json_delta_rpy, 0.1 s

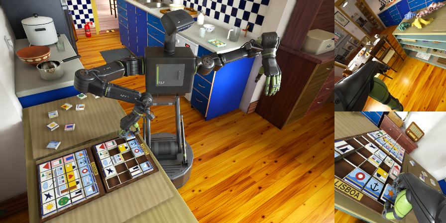R 363 -231 38, 0 -1 -100, 39 -92 0, 27, tips 17 19 107, 16 76 108, 7 45 62, -10 42 56, -22 42 51. L 326 431 311, 0 0 -100, -100 0 0, 96, tips 15 12 123, 21 -106 124, 4 -106 125, -13 -107 122, -28 -104 102. Base. Camera 1125 -138 813, -77 10 -62, 10 99 4

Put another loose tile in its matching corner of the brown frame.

{"right": {"position": {"x": -0.4, "y": 0.2, "z": -1.3}, "rotation": {"roll": 0.0, "pitch": 0.0, "yaw": 0.3}, "grip": 0.12}}
